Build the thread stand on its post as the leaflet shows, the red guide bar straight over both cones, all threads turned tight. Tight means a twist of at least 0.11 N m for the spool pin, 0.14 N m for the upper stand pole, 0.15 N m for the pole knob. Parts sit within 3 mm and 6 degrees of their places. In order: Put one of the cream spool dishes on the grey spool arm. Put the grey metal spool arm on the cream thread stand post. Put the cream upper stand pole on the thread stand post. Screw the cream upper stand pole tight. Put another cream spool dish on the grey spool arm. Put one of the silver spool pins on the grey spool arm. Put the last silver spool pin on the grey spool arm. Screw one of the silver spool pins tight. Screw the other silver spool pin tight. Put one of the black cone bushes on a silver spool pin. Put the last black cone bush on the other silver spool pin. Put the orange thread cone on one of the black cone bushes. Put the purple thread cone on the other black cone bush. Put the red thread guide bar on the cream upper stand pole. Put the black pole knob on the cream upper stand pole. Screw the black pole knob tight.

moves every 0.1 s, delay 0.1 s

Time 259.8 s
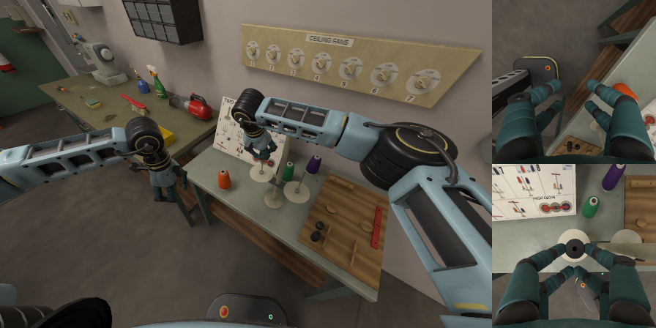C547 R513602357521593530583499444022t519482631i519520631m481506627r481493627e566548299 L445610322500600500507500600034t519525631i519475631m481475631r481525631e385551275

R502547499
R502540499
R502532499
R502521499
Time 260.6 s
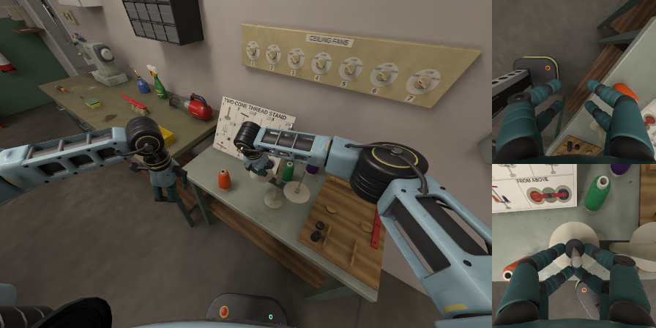C547 R513622357521593530583499444022t519482631i519520631m481506627r481493627e564558299 L445610322500600500507500600034t519525631i519475631m481475631r481525631e385551275

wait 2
R501501499499500500500t500506498i500491497m500498499r500502499
Rt500501500i500501500m500499500r500499500
Rt500498500i500502500m500502500r500498500
R501500499t500496500i500504500m500504500r500496500
Rt500489500i500510500m500515502r500486502
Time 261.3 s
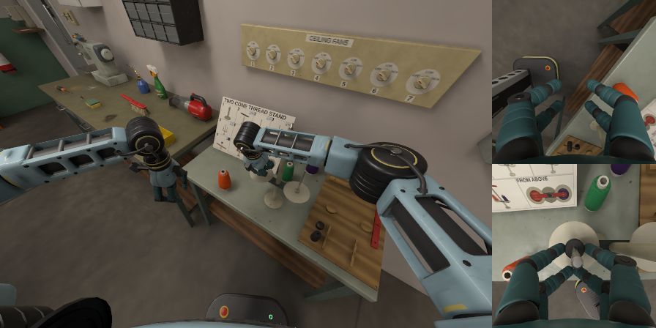C547 R513622357521593530583499444025t519481631i519522631m481507627r481492627e564558299 L445610322500600500507500600034t519525631i519475631m481475631r481525631e385551275

R500496498t500489500i500511500m500518503r500483503
R495487490t500493500i500506500m500517503r500484503
R489479481t500499500i500501500m500511502r500489502
R485478466m500507501
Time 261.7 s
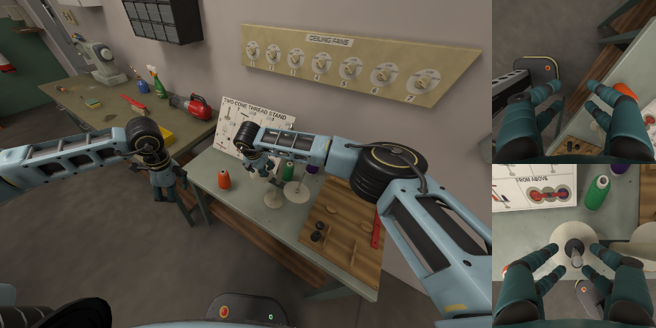C547 R512621357521593529583499444045t519470631i519531631m481522630r481478630e564557298 L445610322500600500507500600034t519525631i519475631m481475631r481525631e384551275

R487485455500501500500
R501499448500503500500i500499500
R518512446500505500500r500499500
R531522445499507500500
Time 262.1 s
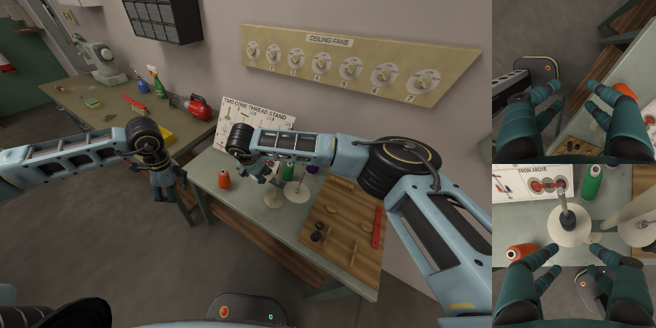C547 R509615344521593530582500443043t519471631i519530631m481528631r481472631e568555299 L445610322500600500507500600034t519525631i519475631m481475631r481525631e385551275

R537525445499507500500
R540526447498507500500
R542527450498507500500
R546527456499507499500
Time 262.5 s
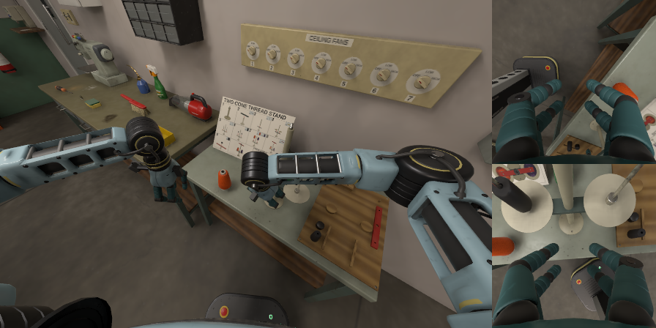C547 R520623326523593529578500437042t519471631i519529631m481529631r481471631e581558295 L445610322500600500507500600034t519525631i519475631m481475631r481525631e384551275

R550527461499507499500
R555527468499507499500
R559527473499507500500
R562527477500506499500
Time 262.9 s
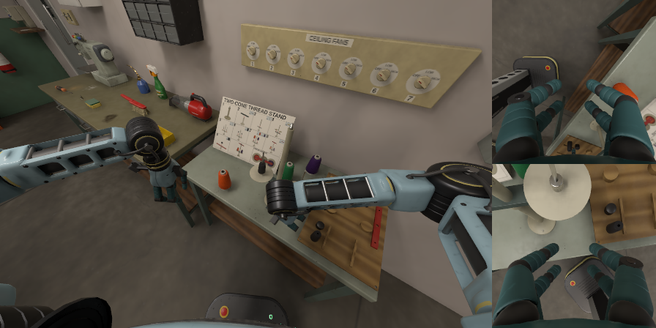C547 R536632313525593527573500431042t519471631i519529631m481529631r481471631e596562289 L445610322500600500507500600034t519525631i519475631m481475631r481525631e384551275

R561527478500506499500
R555529481500506499500
R545529484500505500500
R529521490
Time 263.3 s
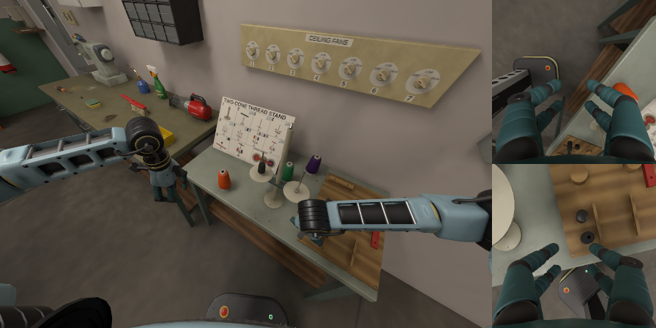C547 R556642306527593525568500426042t519471631i519529631m481529631r481471631e611563275 L445610322500600500507500600034t519525631i519475631m481475631r481525631e384551275

R514511494
Re500497500
hold
hold
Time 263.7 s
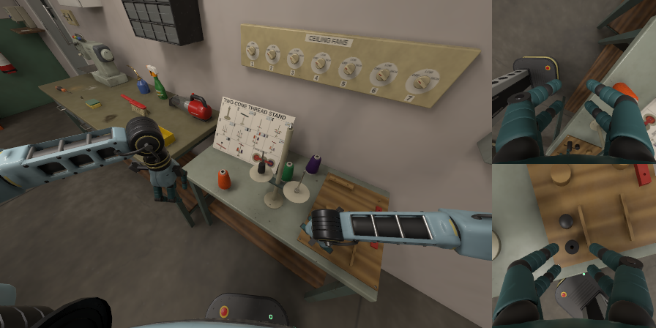C547 R564648303527593524566500425042t519471631i519529631m481529631r481471631e615564270 L445610322499600500507500600034t519525631i519475631m481475631r481525631e384551275

hold
hold
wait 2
R499499500
hold
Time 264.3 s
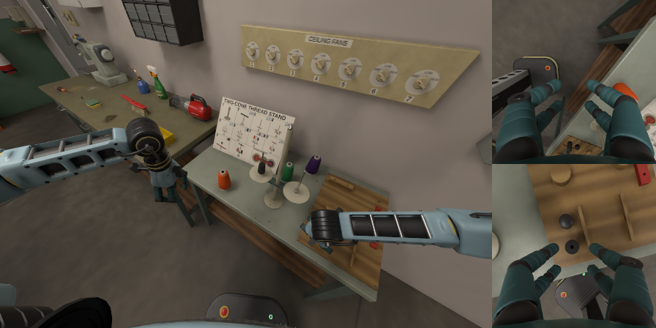C547 R564648303528593524566500425042t519471631i519529631m481529631r481471631e615564271 L445611322499600500507500600034t519525631i519475631m481475631r481525631e384551275

hold
hold
R499512500
R498523501501500499500
R499531501
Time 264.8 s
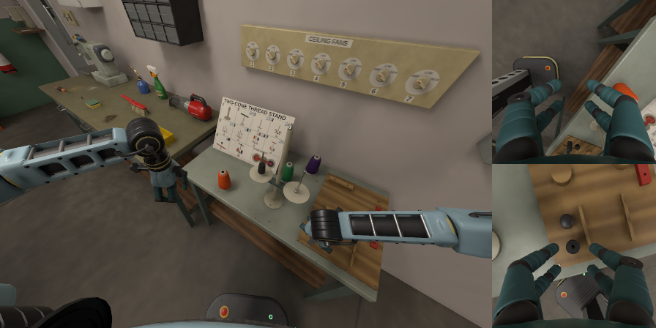C547 R563649304528593524566500425042t519471631i519529631m481529631r481471631e614564271 L445611322499600500507500600034t519525631i519475631m481475631r481525631e384551275

R499529500
R500519499
R500509498
hold
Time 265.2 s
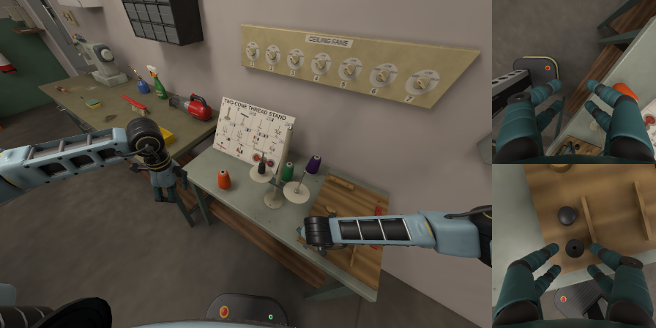C547 R563658304529593524566500425042t519471631i519529631m481529631r481471631e611569273 L445611322499600500507500600034t519525631i519475631m481475631r481525631e384551275

hold
hold
Rt500512500i500488500m500489500r500511500
hold
Rt500512500i500488500m500489500r500511500
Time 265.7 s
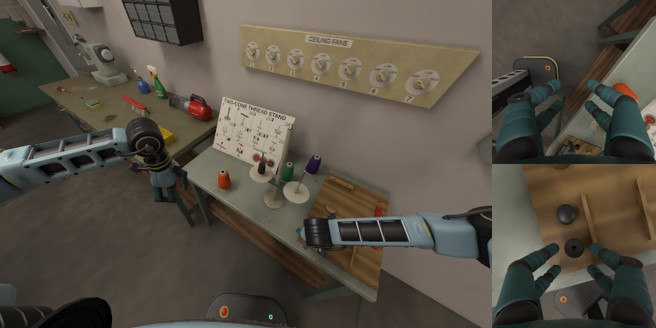C547 R563659304528593525566500425039t519473631i519528631m481527631r481473631e611570273 L445611322499600500507500600034t519525631i519475631m481475631r481525631e384551275

Ri500495500m500496500r500505500
Rt500500499i500500499m500496500r500504500
Rt500505498i500492498m500496499r500504499
Rt500509496i500485495m500490496r500510496
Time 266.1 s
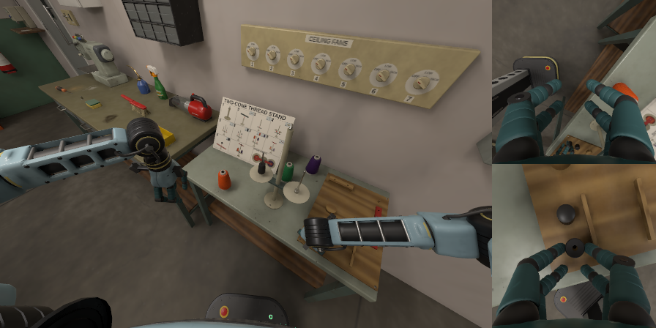C547 R563659304528593525566500425025t519481632i519522632m481518631r481483631e611570273 L445611322500600500507500600034t519525631i519475631m481475631r481525631e384551275

Rt500513495i500480493m500486494r500514494
R500492500
R500478501t500512496m500493497r500507497
R498463504500499500500
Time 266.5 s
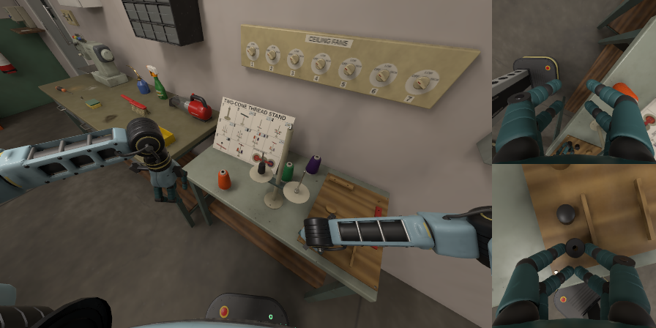C547 R563659304528593525566500425022t519482631i519521631m481507627r481494627e611569273 L445611322499600500507500600034t519525631i519475631m481475631r481525631e384551275

R494452509500498500500m500497499
R491445514500496500500
R489440518500495500500e501474505
R488438520500494500500e498472507
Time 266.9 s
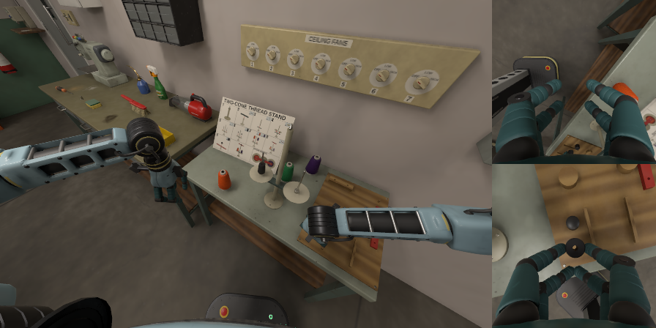C547 R561644307528593526567500426022t519482631i519521631m481507627r481494627e613563272 L445611322499600500507500600034t519525631i519475631m481475631r481525631e384551275

R488438520500494500500e498470507
R488438520500494500500
R488438520500494500500
R488437520500494500500
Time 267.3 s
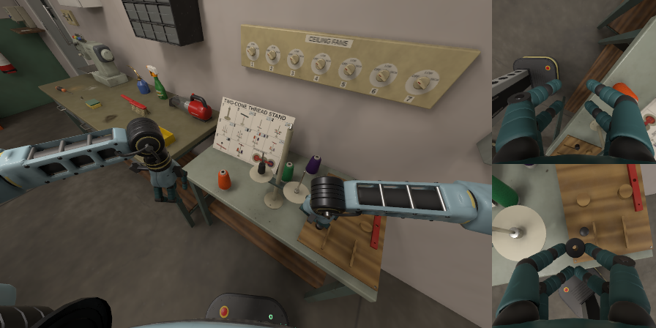C547 R557623314526593528572501431022t519483631i519521631m481507627r481494627e613554274 L445611322499600500507500600034t519525631i519475631m481475631r481525631e384551275

R488437521500494500500
R488437521500495500500
R488438520500495500500
R488444521500494500500
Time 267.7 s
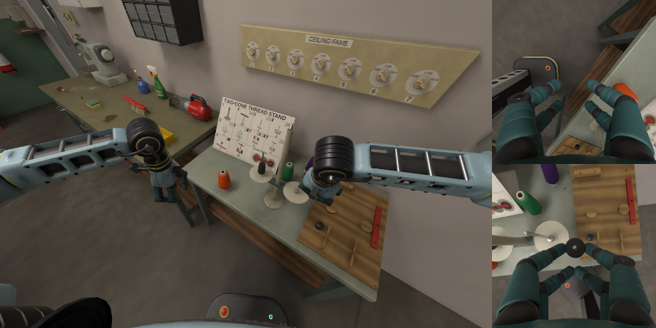C547 R553602321524593529577500436022t519483631i519521631m481507627r481494627e611545276 L445611322499600500507500600034t519525631i519475631m481475631r481525631e384551275

R487456523500494500500
R486478524500494500500
R486506523500495500500
R489520518
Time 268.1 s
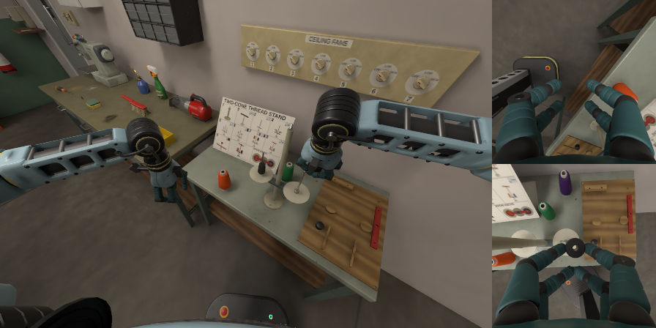C547 R549587329522593530581500441022t519483631i519521631m481507627r481494627e606540280 L445611322499600500507500600034t519525631i519475631m481475631r481525631e384551275

R494518510
hold
hold
hold
